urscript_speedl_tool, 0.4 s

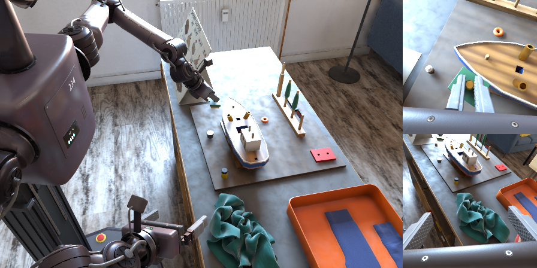R -57 623 384, 42 52 75, 91 -28 -31, 110. L 45 792 1027, 57 77 30, 47 1 -89, 13. Base. Camera 945, -1 69 72, 100 1 0

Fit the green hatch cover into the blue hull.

speedl(in_tool([0.000, 0.000, 0.000, 0.00, 0.00, 0.00]), a=5) # right
rq_move(0) # right
speedl(in_tool([0.045, 0.087, -0.047, -0.47, 0.00, 0.55]), a=5) # left
rq_move(254) # left
set_base([0.000, 0.000, 0.000])
